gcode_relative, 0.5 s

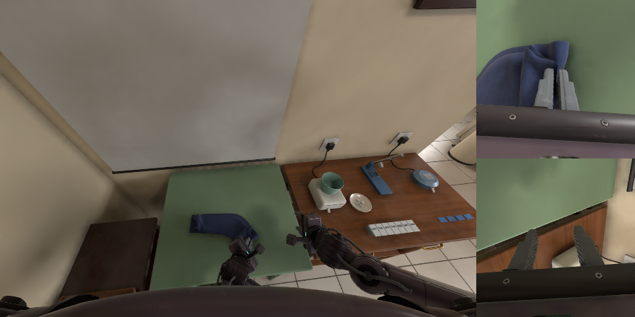R 366 -229 916, 64 7 -77, 76 9 64, 45. L 322 -43 801, 63 -25 -73, -71 -56 -42, 5. Base. Head 0 50. Camera 129 -2 1562, 65 0 -76, 0 -100 0

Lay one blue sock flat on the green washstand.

T2 G91 G1 X5.0 Y5.9 Z13.6 A-6.1 B7.5 C0.4 S6.4
